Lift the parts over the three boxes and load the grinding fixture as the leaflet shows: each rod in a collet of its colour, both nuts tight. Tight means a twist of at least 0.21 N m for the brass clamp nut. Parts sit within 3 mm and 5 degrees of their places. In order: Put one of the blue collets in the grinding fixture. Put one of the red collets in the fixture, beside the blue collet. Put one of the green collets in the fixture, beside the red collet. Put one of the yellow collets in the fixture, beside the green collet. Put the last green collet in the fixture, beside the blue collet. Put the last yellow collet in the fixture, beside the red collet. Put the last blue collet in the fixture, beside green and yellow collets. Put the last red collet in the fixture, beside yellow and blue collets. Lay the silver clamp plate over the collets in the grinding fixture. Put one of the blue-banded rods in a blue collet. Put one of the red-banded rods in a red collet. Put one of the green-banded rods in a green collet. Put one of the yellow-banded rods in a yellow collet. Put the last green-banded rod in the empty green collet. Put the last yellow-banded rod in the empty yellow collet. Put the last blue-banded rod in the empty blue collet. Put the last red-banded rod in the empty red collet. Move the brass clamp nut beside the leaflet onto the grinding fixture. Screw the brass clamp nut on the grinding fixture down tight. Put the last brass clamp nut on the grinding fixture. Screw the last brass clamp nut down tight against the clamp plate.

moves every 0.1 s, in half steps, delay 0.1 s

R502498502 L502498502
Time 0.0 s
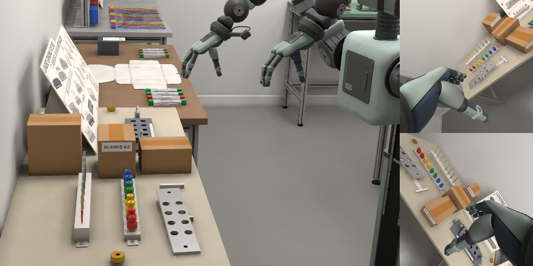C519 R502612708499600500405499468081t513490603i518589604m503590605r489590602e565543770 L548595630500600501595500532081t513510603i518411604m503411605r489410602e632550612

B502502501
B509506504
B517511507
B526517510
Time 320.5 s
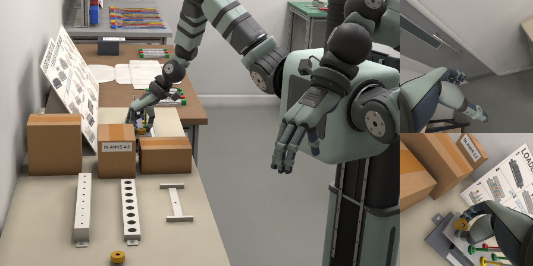C519 R458660724499600500401499490023t511520604i520555605m505556605r492536547e500552708 L538594505500600501572500569081t513510603i518411604m503411605r489410602e618558534

R502500501500554500500t506514497e483496432
R502500501500554500500
R502502501499556498500
R503502503500556500500t509514497m499492498
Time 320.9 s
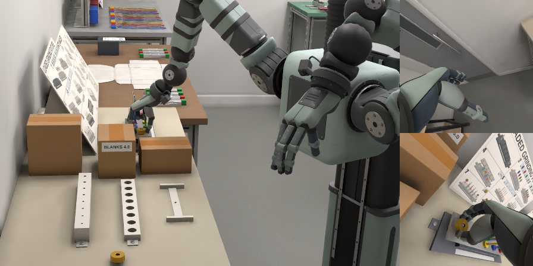C519 R458660724499600500404499529022t509520604i520555605m506557605r492536547e497551694 L538594505500600501572500569081t513510603i518411604m503411605r489410602e618558534

R503500503500556500500
R504500505502546499500
R504500505500526500500
Rt500511497i499494498m500490496
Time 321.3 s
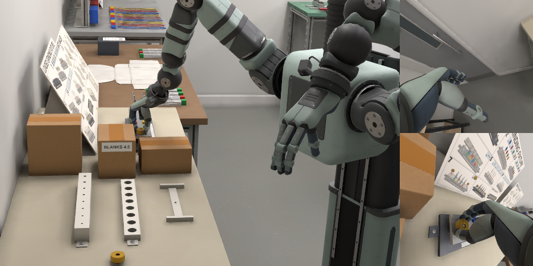C519 R457660723499600501421499561021t516522604i520553605m505557606r492536547e494553679 L538594505500600501572500569081t513510603i518411604m503411605r489410602e618558534

R508500506
hold
Rt499506498i499497499m499495498
Rt500501500i499500500m499500500
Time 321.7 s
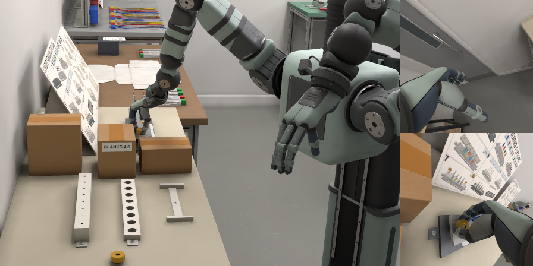C519 R457660723499600500423499564020t517522604i520553605m506557605r492536547e494553678 L538594505500600501572500569081t513510603i518411604m503411605r489410602e618558534

Rt500499500i500501500m500501500
hold
Ri500500499m500501500
Rt499499500i499500500
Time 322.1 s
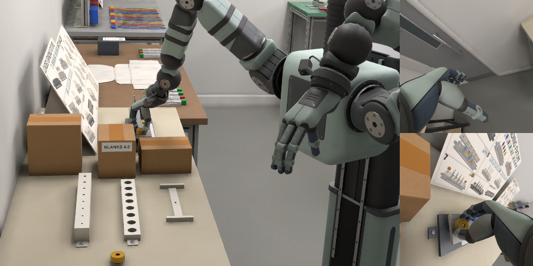C519 R458660724499600501424499564024t518520604i520556605m506559606r492536547e494553678 L538594505500600501572500569081t513510603i518411604m503411605r489410602e618558534

Rt499496500i499503500m500504500
Rt497491500i499510500m500507500r500499504
Rt496490500i499512499
Rt496494500r500499505
Rt498499500i500503500r500499504
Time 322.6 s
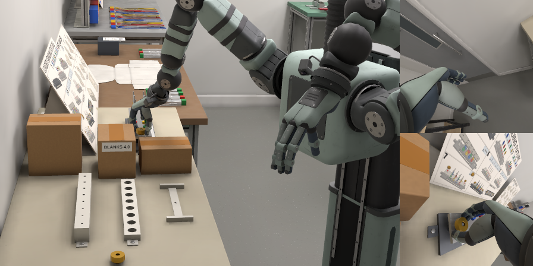C519 R458660724499600500424499565039t515513604i519565605m505565606r492535550e494553678 L538594505500600501572500569081t513510603i518411604m503411605r489410602e618558534

Rt499501500i501499500r500499504
hold
hold
R501500502500482500500e496504507
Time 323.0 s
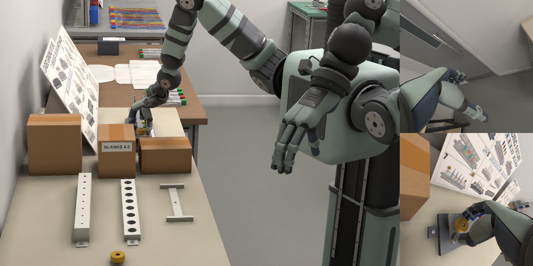C519 R458660724499600500424499564043t513512604i520568605m505566606r492534554e494553678 L538594505500600501572500569081t513510603i518411604m503411605r489410602e618558534

R502502501499448498500e486514525
R502500501499422498500e486514560
R501498504498410501500
R501498504499408502500
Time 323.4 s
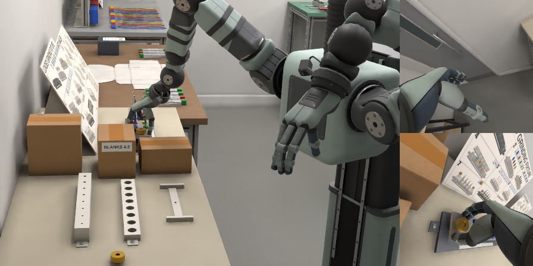C519 R458661724501600500410500544042t513512604i520567605m505566606r492534555e492555684 L538594505500600501572500569081t513510603i518411604m503411605r489410602e618558534

R501498502499404502500
R502498499498408501500
R502498499498442501500
R502498499500478500500
